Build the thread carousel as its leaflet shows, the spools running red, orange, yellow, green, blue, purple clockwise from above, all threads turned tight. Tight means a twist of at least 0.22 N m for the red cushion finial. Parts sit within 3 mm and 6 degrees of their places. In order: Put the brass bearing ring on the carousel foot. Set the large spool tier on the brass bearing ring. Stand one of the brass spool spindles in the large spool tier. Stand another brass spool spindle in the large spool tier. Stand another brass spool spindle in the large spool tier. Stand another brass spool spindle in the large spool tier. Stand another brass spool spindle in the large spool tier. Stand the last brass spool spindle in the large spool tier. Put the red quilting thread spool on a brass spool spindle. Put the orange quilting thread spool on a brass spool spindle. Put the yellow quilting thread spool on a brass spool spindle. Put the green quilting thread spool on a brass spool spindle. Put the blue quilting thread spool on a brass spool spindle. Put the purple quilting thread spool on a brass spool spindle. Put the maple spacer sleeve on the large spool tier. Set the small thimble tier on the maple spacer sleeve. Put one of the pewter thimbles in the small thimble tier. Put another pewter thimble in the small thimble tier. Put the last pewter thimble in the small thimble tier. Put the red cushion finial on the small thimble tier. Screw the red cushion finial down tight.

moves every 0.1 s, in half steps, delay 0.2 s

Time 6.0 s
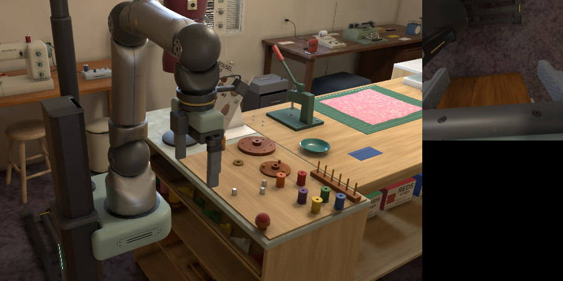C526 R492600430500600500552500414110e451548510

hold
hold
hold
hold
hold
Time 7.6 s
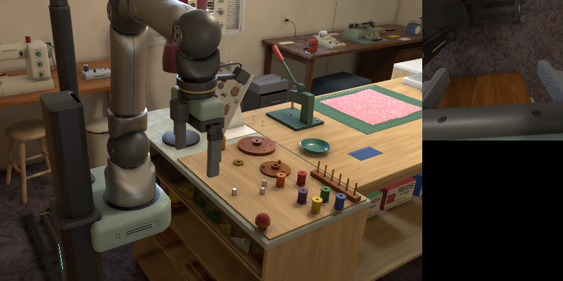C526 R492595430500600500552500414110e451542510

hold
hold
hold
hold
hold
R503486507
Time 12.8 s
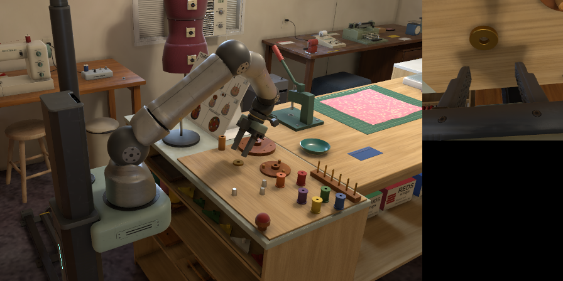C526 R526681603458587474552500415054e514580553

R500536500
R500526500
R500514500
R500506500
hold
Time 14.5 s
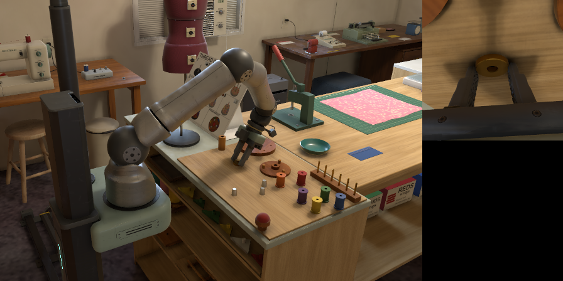C526 R526692604457587474552500415036e517586556

R477438520e482470495
R458436537
R445440550
R435448557
R431454562
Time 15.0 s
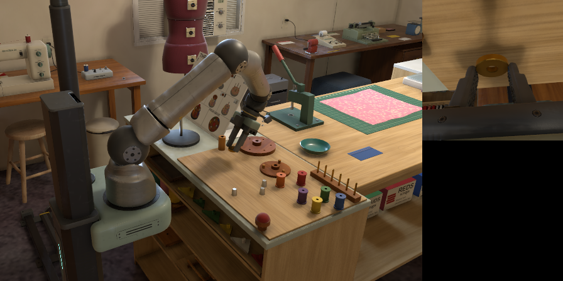C526 R519678610458587474552500415036e513579555

R430458561
R430460561
R430462564
R430462564e476498532
R430460561
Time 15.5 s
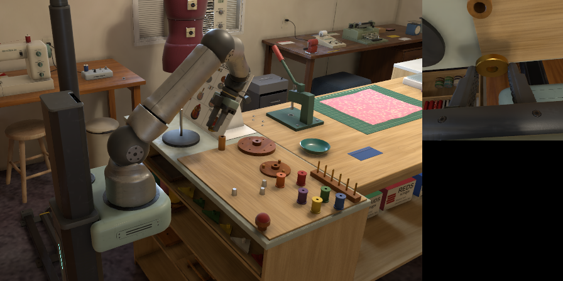C526 R500666627458587474552500415036e504574564

R430460561
R430462561
R434466559
R439472555
R447480546
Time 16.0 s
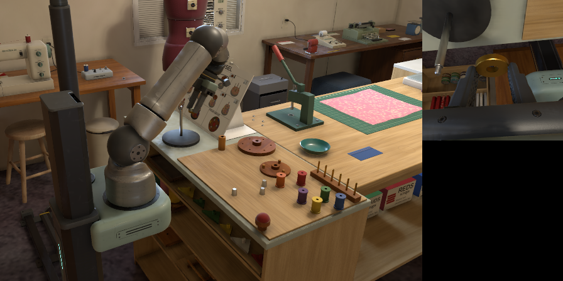C526 R479654646458587474552500415036e494574576

R459490535
R474502524
R485510514
R494510506
R499506502
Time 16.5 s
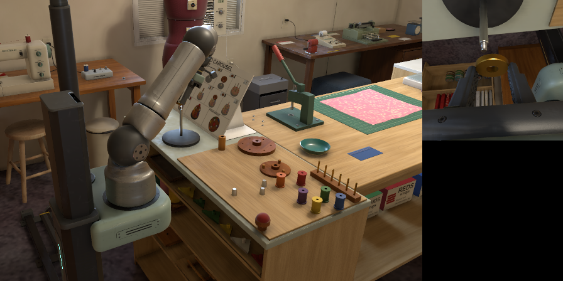C526 R469653654457587474552500415036e489577583

hold
hold
hold
R503502507
R505506511
R503510509
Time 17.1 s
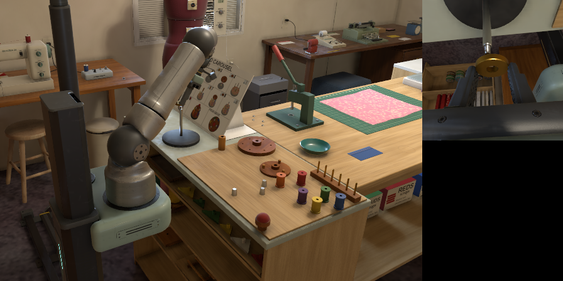C526 R469654655457587474552500415036e489577583

R501510503
R500514500
R501518498e510510500
R500522500
R500528500
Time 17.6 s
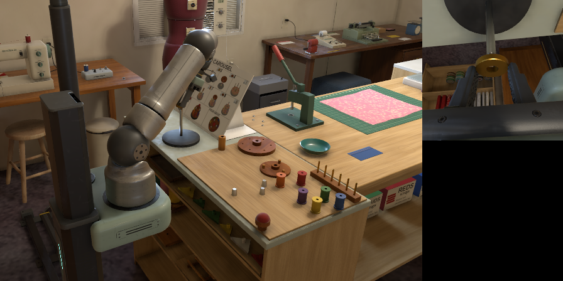C526 R470657656458587474552500415036e491580585

R499538502
R500548500
R500558500
R500564500
R500568500
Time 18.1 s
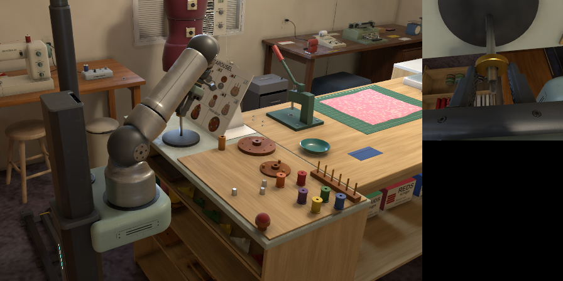C526 R470667656457587474552500415036e492584587

R502568501
R502562501
R500550500
R500532500
R500518500
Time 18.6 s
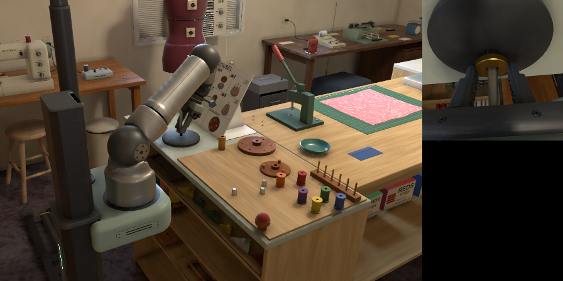C526 R470685656457587474552500415036e494592591

hold
hold
R500502500500500500515
hold
hold
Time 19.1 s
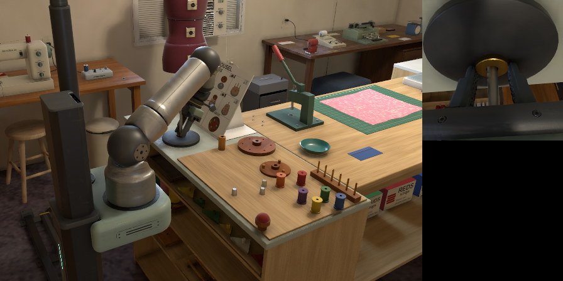C526 R470689656457587474552500415036e494594592

hold
R500496500
R510478507
R521456512e504494493
R533440515500504500500
R544434510500510500500
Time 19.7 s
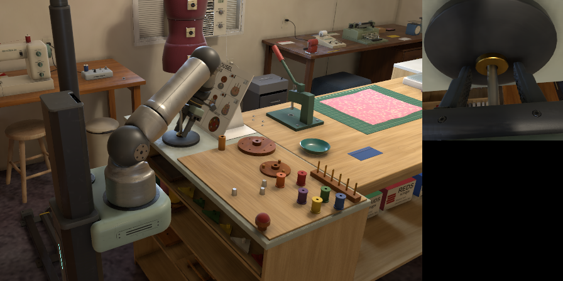C526 R471687657457587474552500415051e494594592

R558446486500516500500
R571466456500520500500
R577486436500524500500
R575498428500526500500
R580502428499526502500e538474429
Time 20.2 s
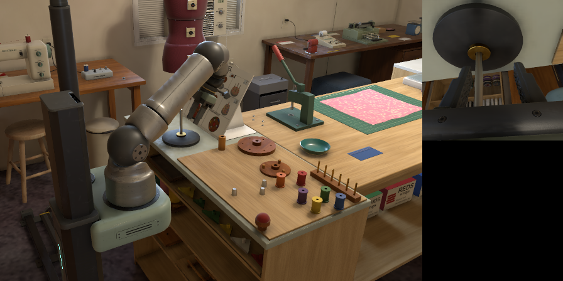C526 R485673654455587479542500409051e498587584

R585504434499526502500e536484435
R594504450500526500500e534496450
R600504466500526500500e532510464
R605504487500524500500e533530484
R609506503500524500500e533544498
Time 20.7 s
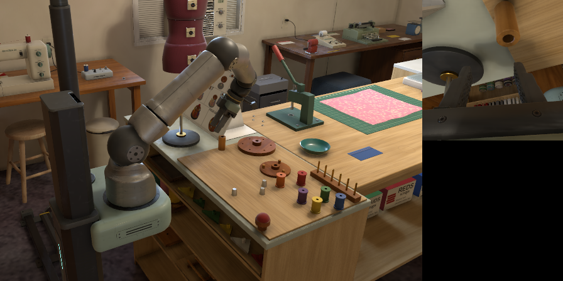C526 R508673637451587491518500402051e508581567

R606508518500526500500e532556510
R601512522500524500500
R581516519500520500500
R560520514498516499500
R537522510499512497500
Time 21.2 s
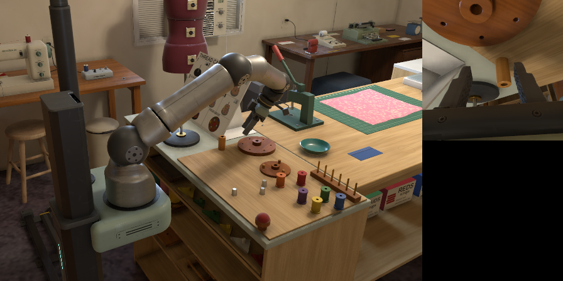C526 R539675638450586504493500400051e518597568

R520524506501506498500
R508516503
R502510501500502500500
R500504500
hold
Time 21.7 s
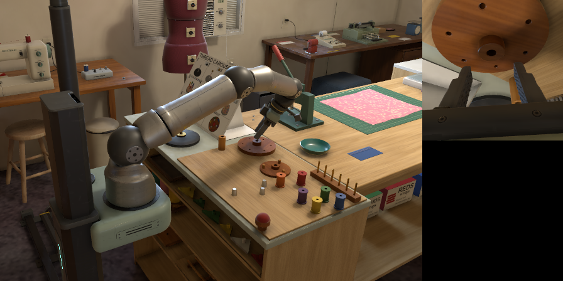C526 R546680640450587507486500401051e520603569

hold
hold
R499516502
R499532502
R498534499
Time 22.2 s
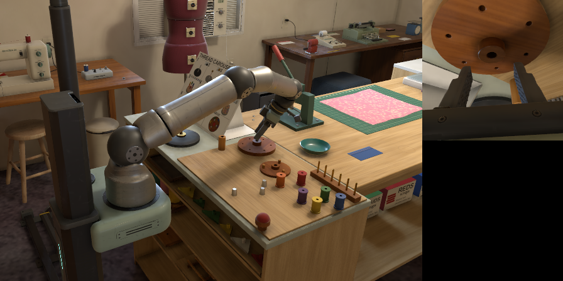C526 R546681640451587508485500401051e520603569

R498526499
R500516500
R500508500
R500502500
hold
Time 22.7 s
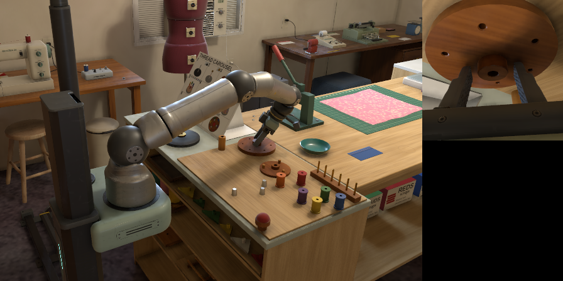C526 R546688640451587508485500401051e521606570

R500500500500500500460
R500500500500500500460
R500500500500500500460
R500500500500500500490
R500500500500500500490
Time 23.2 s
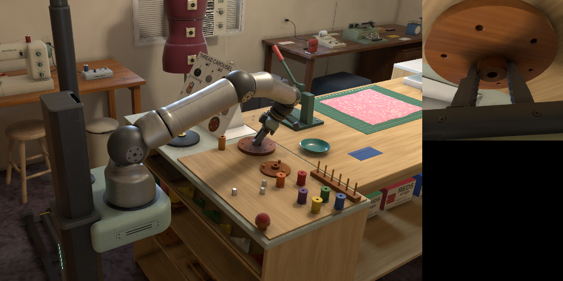C526 R546688640451587508485500401033e521606570

R500500500500500500490
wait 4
R500476500
R500450500
R497420501
R493404500
R479398498
R462402499e478438478
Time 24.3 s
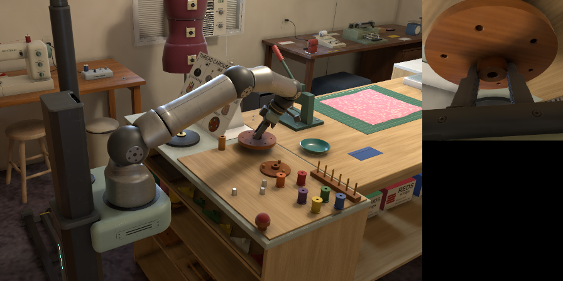C526 R546678640451587508485500401033e519601569

R442414500
R425432497
R408454496
R399472499
R396484504
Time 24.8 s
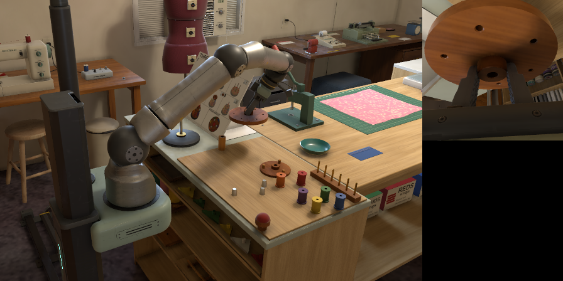C526 R533654640451587508485500401033e511583563

R394486511
R397486517
R400488527
R401490537
R404490542
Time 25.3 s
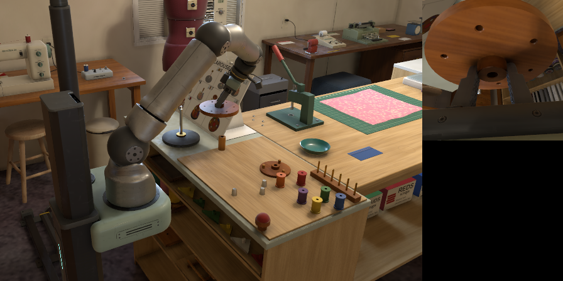C526 R505649642451587508485500401033e499568560

R408490544e477494523
R415494544
R429500537
R445506528
R466512518
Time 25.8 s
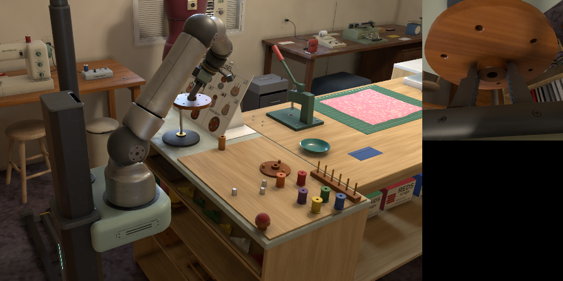C526 R477647654451587507485500401033e489564567

R482514509
R493512503
R499506502
R500502500
hold
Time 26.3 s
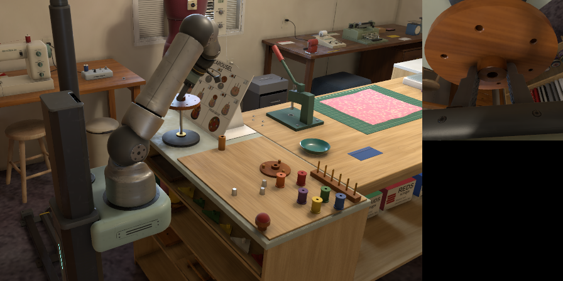C526 R470650658451587508485500401033e488565570

hold
hold
R502510501
R502522501
R500528500
R500528500
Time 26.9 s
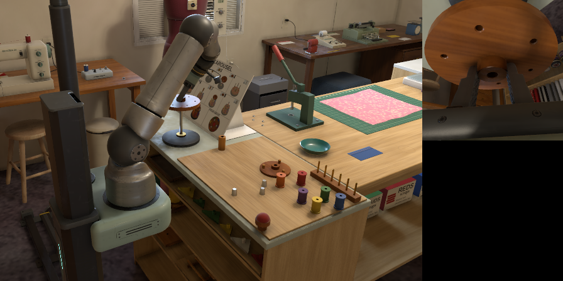C526 R470651658451587508485500401033e488566570

R500532500
R500540500
R500552500
R501564498
R501568498
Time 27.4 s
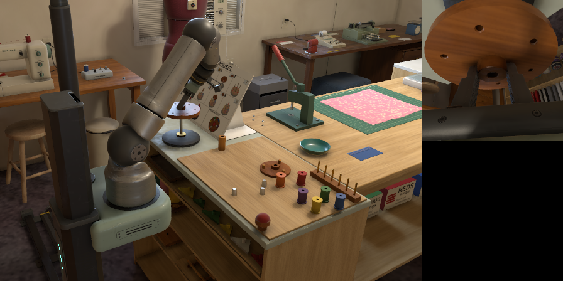C526 R470660658451587508485500401033e491569573

R500566500
R500560500
R500550500e517528514
R500532500
R501516498
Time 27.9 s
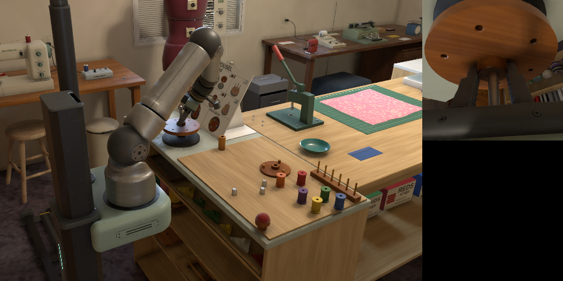C526 R470678658450587507485500401033e495577578

R500504500
hold
hold
R500500500500500500514
hold
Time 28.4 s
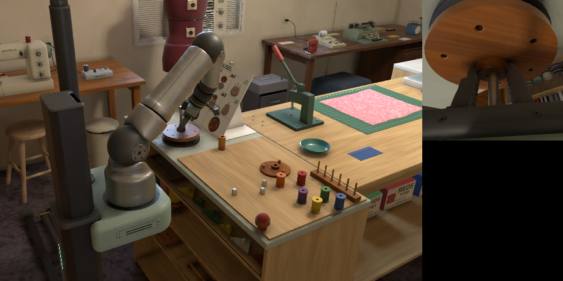C526 R470683658451587508485500401033e496580579

hold
hold
R506490499
R518470498
R533448494501496498500
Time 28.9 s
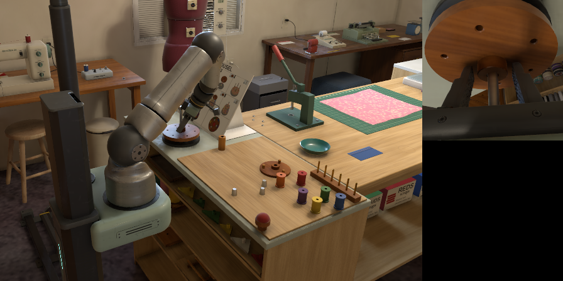C526 R470683658451587507485500401047e496580579

R548430489502492494500
R562426479501488491500
R575434471501486491500
R583450462502486489473
R591462455502486489500
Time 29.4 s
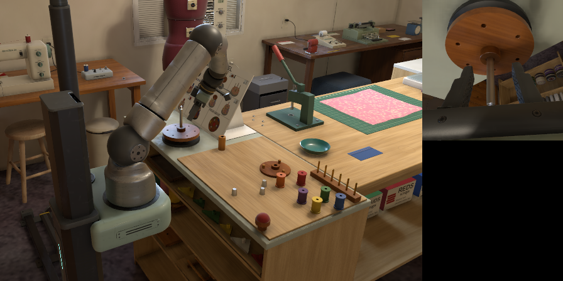C526 R485665653455589505493502400047e495572571

R591478448501486488500
R593492444501486488500e521496466
R591500443502486489500
R592506442502486489500
R591510441501486488500
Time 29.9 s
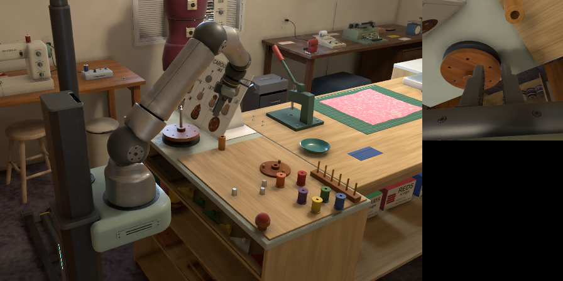C526 R508659641463593502505504400020e498569563

R591510441501486488500
R591508441502486489500
R592508442502486489500
R592508442501486488500
R591508441501486488500e525512471
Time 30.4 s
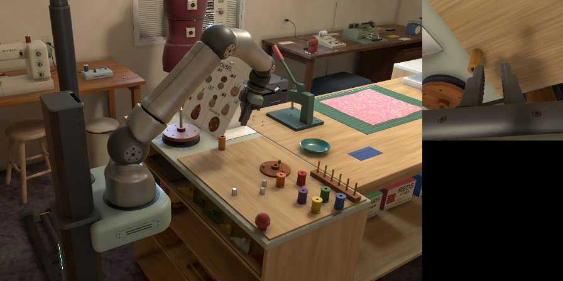C526 R533662624473596500519505402020e504569555

R591508441503486488500e527514467
R592508442503486488500
R591508443501486488500
R592508442501486488500
R591510441502486489500
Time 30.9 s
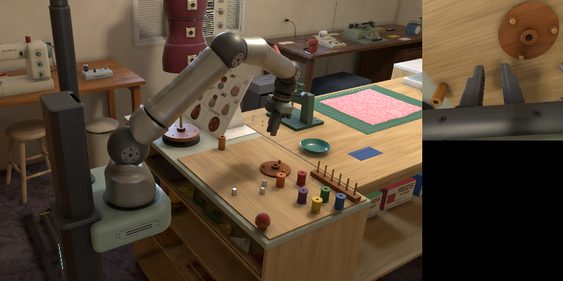C526 R558664608484599499533504406020e510573547

R590508442502486489500
R589512444502486487500
R586514447502486487500
R576518452501488491500
R559520463502490494500e525530481
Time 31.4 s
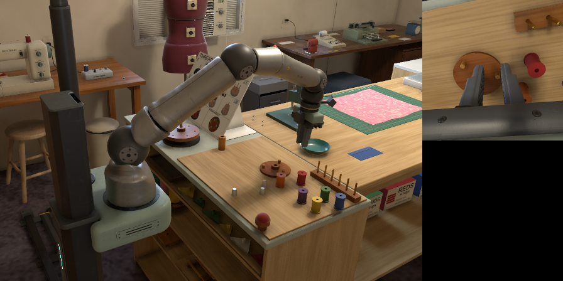C526 R583667592494600499546502411020e517579541

R540522474502494494500e518522483
R522520486502496494500e510512492
R511518495e505508496
R503512499
R500506500
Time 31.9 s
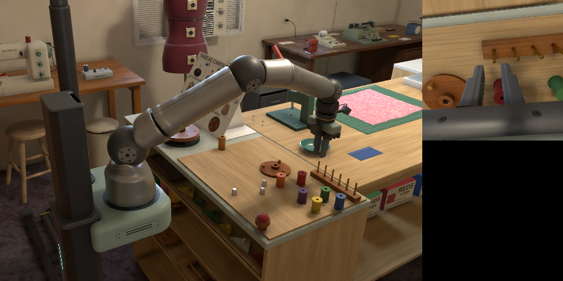C526 R595672585500600500552501415020e523586537

hold
hold
R503518499
R504536501
R504538501
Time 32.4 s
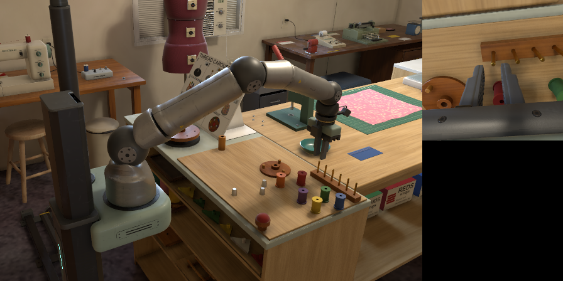C526 R596675584500600500552500415020e524587537

R502530501
R500518500
R500510500
hold
hold
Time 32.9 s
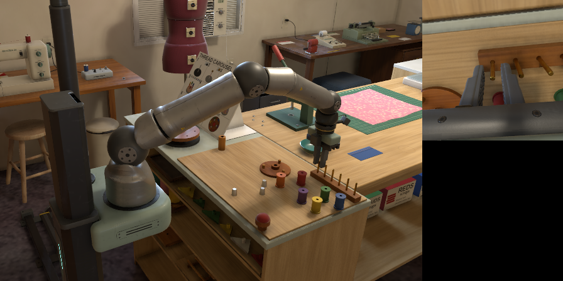C526 R596681585500600500552500415020e525590538

R500500500500500500480
hold
hold
hold
hold
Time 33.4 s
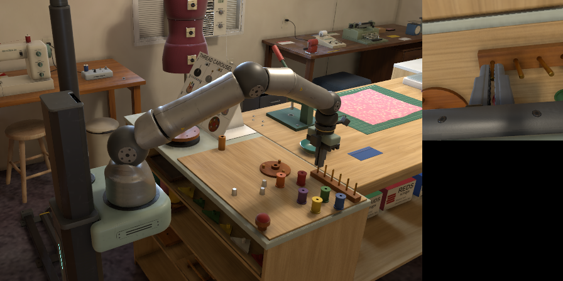C526 R596682585500600500552500415005e526591538

hold
R500476500
R497450501
R491438506
R480444515
R452458535
R426474552
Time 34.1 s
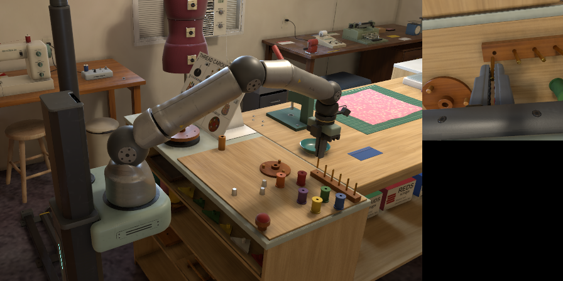C526 R595672585500600500552500415005e523586538

R414488563e464458517
R413496564e468466519
R411498563e467468524
R409498567e467472528
R410500565e468476529
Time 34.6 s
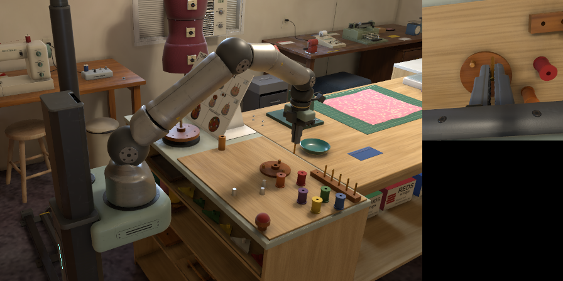C526 R574667601500600500552500415005e514575542

R411500563e468478529
R411498563e469482532
R410498565e470486533
R410500565
R412500566
